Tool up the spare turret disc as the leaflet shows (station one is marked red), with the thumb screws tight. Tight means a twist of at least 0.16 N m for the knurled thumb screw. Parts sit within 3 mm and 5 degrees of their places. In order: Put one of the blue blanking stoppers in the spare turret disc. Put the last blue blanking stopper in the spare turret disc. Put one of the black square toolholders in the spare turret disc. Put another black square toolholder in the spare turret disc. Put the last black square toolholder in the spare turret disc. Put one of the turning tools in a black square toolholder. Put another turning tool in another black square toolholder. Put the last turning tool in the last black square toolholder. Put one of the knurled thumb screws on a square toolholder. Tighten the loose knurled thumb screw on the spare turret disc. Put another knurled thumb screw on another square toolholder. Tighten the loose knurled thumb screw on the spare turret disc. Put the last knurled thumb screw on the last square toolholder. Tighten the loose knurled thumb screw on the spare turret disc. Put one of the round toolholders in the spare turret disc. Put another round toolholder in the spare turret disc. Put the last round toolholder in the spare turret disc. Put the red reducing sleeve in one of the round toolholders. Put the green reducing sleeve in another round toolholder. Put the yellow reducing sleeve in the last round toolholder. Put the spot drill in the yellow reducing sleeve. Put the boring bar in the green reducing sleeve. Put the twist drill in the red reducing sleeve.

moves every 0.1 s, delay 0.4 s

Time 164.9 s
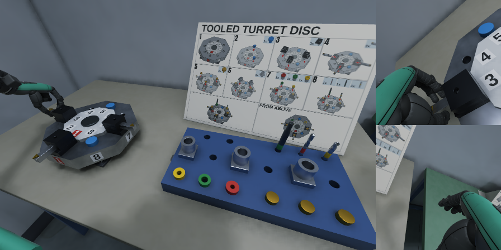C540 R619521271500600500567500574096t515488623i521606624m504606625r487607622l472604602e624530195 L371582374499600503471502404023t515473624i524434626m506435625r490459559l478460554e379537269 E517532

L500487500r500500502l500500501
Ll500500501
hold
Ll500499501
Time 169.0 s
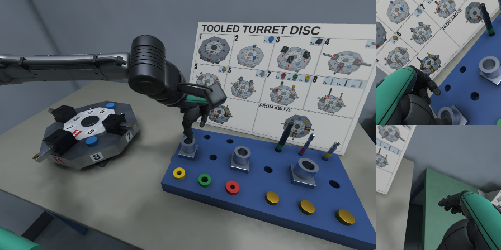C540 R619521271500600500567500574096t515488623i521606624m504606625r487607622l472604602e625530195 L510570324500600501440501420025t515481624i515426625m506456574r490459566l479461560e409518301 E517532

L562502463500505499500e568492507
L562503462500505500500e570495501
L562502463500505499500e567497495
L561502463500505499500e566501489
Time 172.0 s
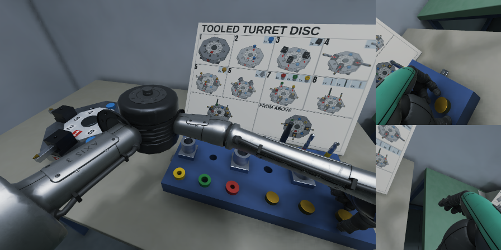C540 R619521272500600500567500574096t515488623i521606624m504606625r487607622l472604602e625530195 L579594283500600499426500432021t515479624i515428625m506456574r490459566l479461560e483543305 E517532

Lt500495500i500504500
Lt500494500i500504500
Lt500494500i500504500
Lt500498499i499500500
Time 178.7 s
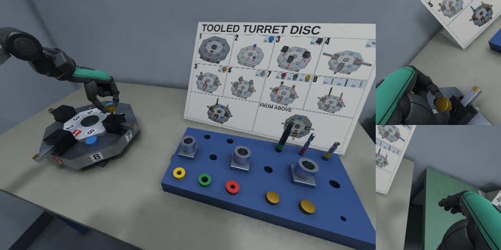C540 R619521271500600500567500574096t515488623i521606624m504606625r487607622l472604602e624530195 L437565353500600500446500416012t516472625i516436625m506455563r490457556l478459551e378535265 E517532

L500503500
L500505500
L500505501
L500505501
L500506500
L500506499
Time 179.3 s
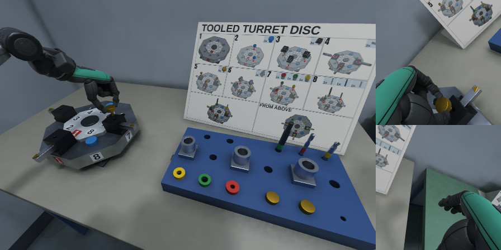C540 R619521271500600500567500574096t515488623i521606624m504606625r487607622l472604602e625530195 L437566352500600500446500416012t516472625i516436625m506455563r490457556l478459551e378535265 E517532

L500505500
L500505500
L500506500
L500499500
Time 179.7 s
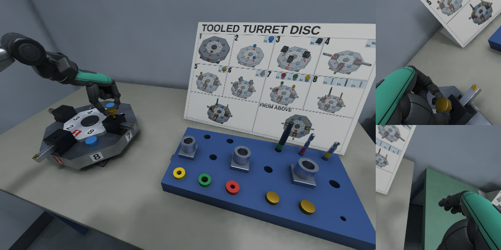C540 R619521271500600500567500574096t515488623i521606624m504606625r487607622l472604602e625530195 L437569353500600500446500416012t516472625i516436625m506455563r490457556l478459551e377535264 E517532

hold
hold
hold
hold
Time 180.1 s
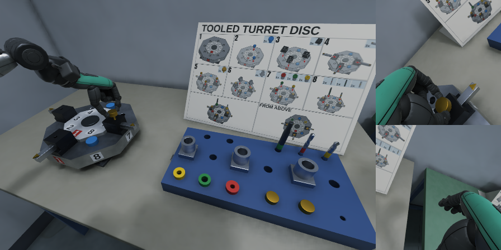C540 R619521271500600500567500574096t515488623i521606624m504606625r487607622l472604602e625530196 L437571353500600500446500416012t516472625i516436625m506455563r490457556l478459551e377535264 E517532

hold
L500501501
L500502501
L500503500
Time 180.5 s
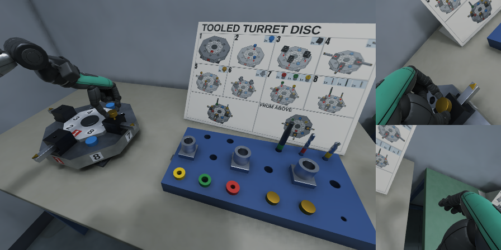C540 R619521271500600500567500574096t515488623i521606624m504606625r487607622l472604602e625530195 L437569353500600500446500416012t516472625i516436625m506455563r490457556l478459551e377535264 E517532

hold
hold
L500502501
L500501500
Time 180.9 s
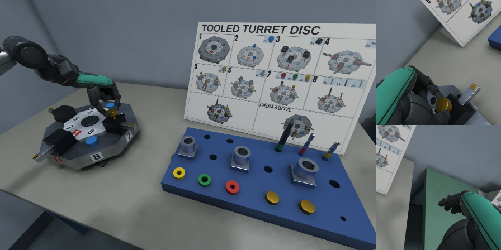C540 R619521271500600500567500574096t515488623i521606624m504606625r487607622l472604602e625530195 L437569353500600500446500416012t516472625i516436625m506455563r490457556l478459551e377535265 E517532

hold
L500500500
L499499501
hold
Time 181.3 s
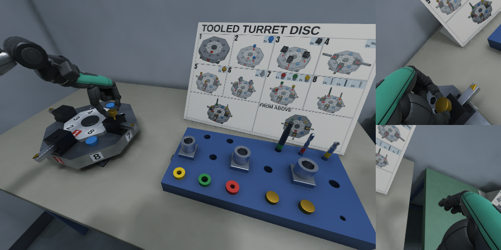C540 R619521272500600500567500574096t515488623i521606624m504606625r487607622l472604602e625530196 L437569353500600500446500416012t516472625i516436625m506455563r490457556l478459551e377535265 E517532

L500501500
hold
L500503500
L500503500
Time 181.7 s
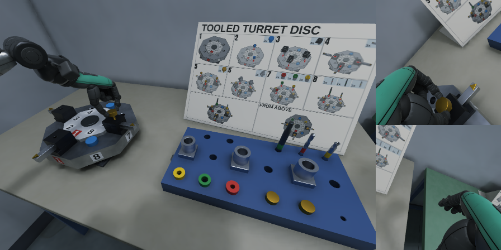C540 R619521271500600500567500574096t515488623i521606624m504606625r487607622l472604602e625530195 L437570353500600500446500416012t516472625i516436625m506455563r490457556l478459551e377535264 E517532

L500504500
L500503500
L500503500
hold
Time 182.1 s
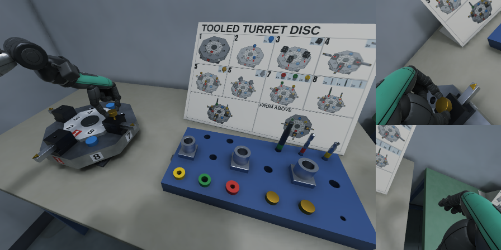C540 R619521271500600500567500574096t515488623i521606624m504606625r487607622l472604602e625530195 L437570353500600500446500416012t516472625i516436625m506455563r490457556l478459551e377535264 E517532

L500504501
hold
L500504500500500500500
hold
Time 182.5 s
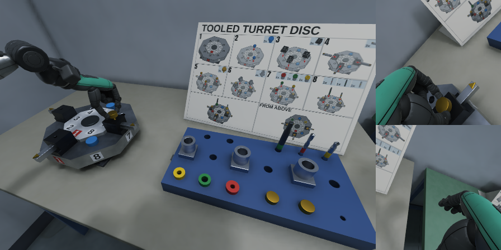C540 R619521272500600500567500574096t515488623i521606624m504606625r487607622l472604602e625530196 L437571353500600500446500416012t516472625i516436625m506455563r490457556l478459551e377535264 E517532

L500503500
hold
hold
L500500501500500500500
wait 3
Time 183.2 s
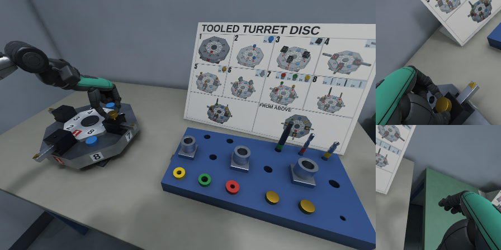C540 R619521271500600500567500574096t515488623i521606624m504606625r487607622l472604602e624530195 L437571353500600501446501416012t516473625i516436625m506455563r490457556l478459551e377535264 E517532

hold
Lt501488497i501511497
Lt500496499i500504499m500500501r500500501l500500501
Lt500504500i500495500m500500502r500501502l500501502
Lt500504500m500500503r500501503
Lt501503500i500496500m500500503l501501502
Li499499500r500500502l501500502
Lt502501500m500500502
Lt501499500i499502500r500500501
Lt501494499i500506499m500500502r500500501l500500501
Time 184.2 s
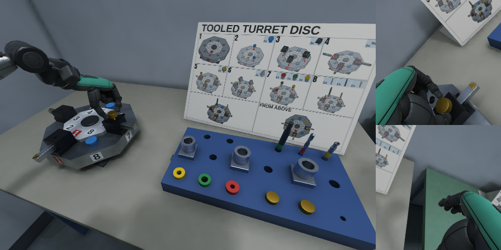C540 R619521271500600500567500574096t515488623i521606624m504606625r487607622l472604602e625530195 L437571353500600501446501416018t516477625i516432625m506455566r490459559l478460553e377535263 E517532

Lt500488498i501512498
Lt500485497i502514497r500500501
Lt497487498
Li503512497m500500501
Lt496487497l501500501
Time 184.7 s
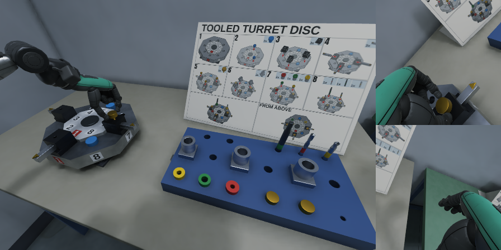C540 R619521271500600500567500574096t515488623i521606624m504606625r487607622l472604602e625530195 L437571353500600501446501416015t518475625i515435625m506455568r490458561l478459555e377535263 E517532

Lt495486497i504513496
Lt495485497i504513496
Lt496484497i505514496
Lt497483497i503514496r500500501
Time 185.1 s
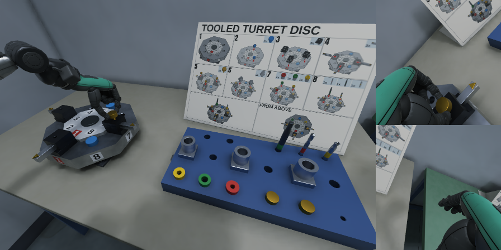C540 R619521271500600500567500574096t515488623i521606624m504606625r487607622l472604602e624530195 L437571353500600501446501416013t516474625i517436625m506455569r490458561l478460556e377535264 E517532

Lt499483498i501515497
Lt501483498i498514496
Lt496497500i503502500
Lt495500500i504499500
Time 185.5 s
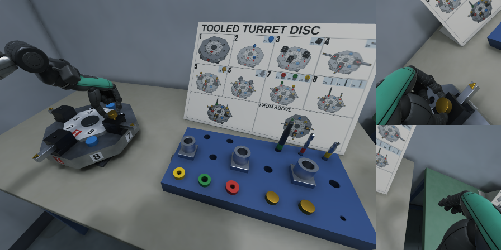C540 R619521271500600500567500574096t515488623i521606624m504606625r487607622l472604602e624530195 L437571353500600501446501416010t508472625i525438625m506455569r490458562l479460556e377535264 E517532

Lt496501500i503497500
Lt502504500i499495500
L500500499t510507500i492492500
Lt516508500i486493500
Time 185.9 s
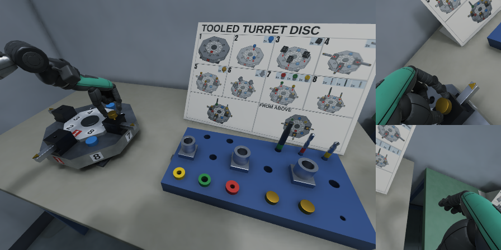C540 R619521271500600500567500574096t515488623i521606624m504606625r487607622l472604602e624530196 L437571353500600501446501416005t502468625i530441626m506455569r490458562l479460557e377535264 E517532

Lt515506499i485495499
Lt509499499i491502499
Lt504491498i497509498
Lt501486498i501514498
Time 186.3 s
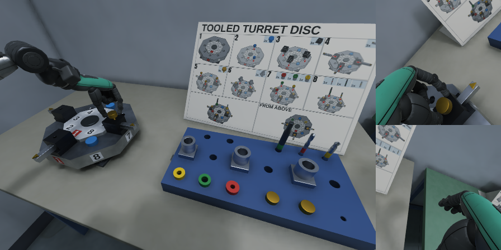C540 R619521271500600500567500574096t515488623i521606624m504606625r487607622l472604602e625530195 L437571353500600501446501416013t506473626i527435626m506455569r490458562l479460557e377535263 E517532

Lt498487497i502513497
Lt497487497
Li503513496
R500500500 Lt496487497i504513496
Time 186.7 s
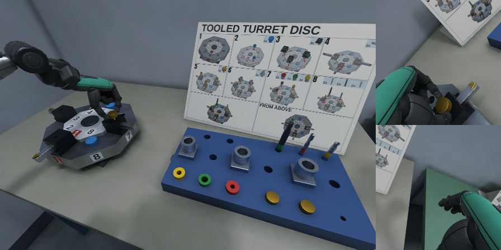C540 R619521271500600500567500574096t515488623i521606624m504606625r487607622l472604602e625530195 L437571352500600501446501416014t517474625i515435625m506455569r490458562l479460557e377535263 E517532

Lt496486497i505513496
Lt496484497i505514496
Lt497483498i504514497
Lt499483498i502515497
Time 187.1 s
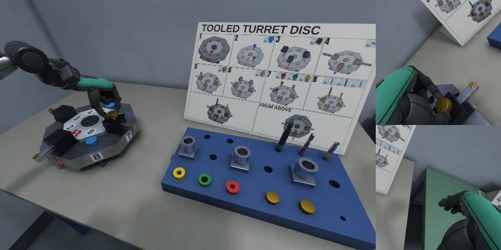C540 R619521271500600500567500574096t515488623i521606624m504606625r487607622l472604602e624530195 L437571353500600501446501416013t515473625i517436625m506455569r490458562l479460557e377535263 E517532

Lt500484498i499515496
Lt496496500i502503500
Lt496500500i504500500
Lt496501500i504498500
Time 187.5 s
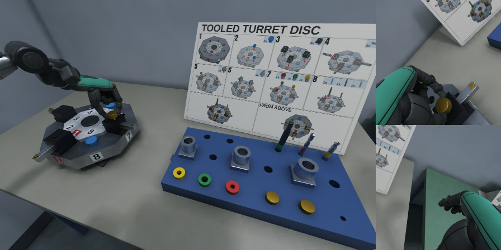C540 R619521271500600500567500574096t515488623i521606624m504606625r487607622l472604602e624530195 L437571352500600501446501416008t506470625i526439626m506455569r490458562l479460557e377535263 E517532

Lt500503499i501496499
Lt506507499i494493499
Lt514508500i487492500
Lt516507500i484494500
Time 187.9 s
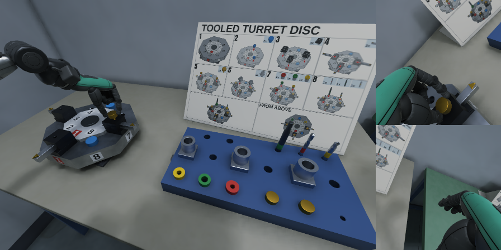C540 R619521271500600500567500574096t515488623i521606624m504606625r487607622l472604602e624530195 L437571353500600501446501416005t500468625i532441626m506455569r490458562l479460557e377535263 E517532

Lt512502500i489499500
Lt506494499i495507499
Lt502488498i500513498
Lt500486497i501514497
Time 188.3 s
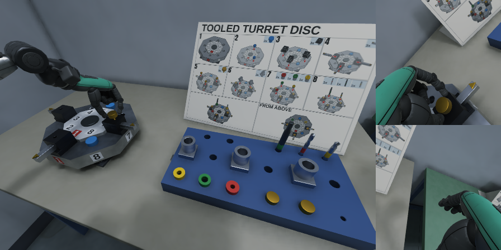C540 R619521271500600500567500574096t515488623i521606624m504606625r487607622l472604602e624530195 L437571353500600501446501416016t509475625i523433625m506455569r490458562l479460557e377535263 E517532

Lt497487498i502513497
Li503512496
Lt496487497i504512496
Lt496486497i505513496
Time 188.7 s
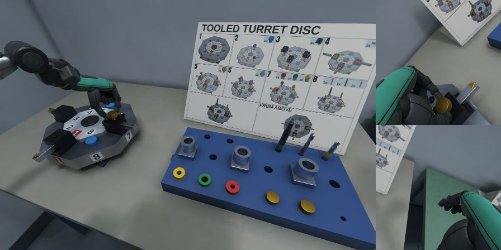C540 R619521271500600500567500574096t515488623i521606624m504606625r487607622l472604602e625530195 L437571352500600501446501416013t518473625i515436625m506455569r490458562l479460557e377535263 E517532

Lt496485497i505514496
Lt496484497i504514496
Lt498483497i503515496
Lt499483498
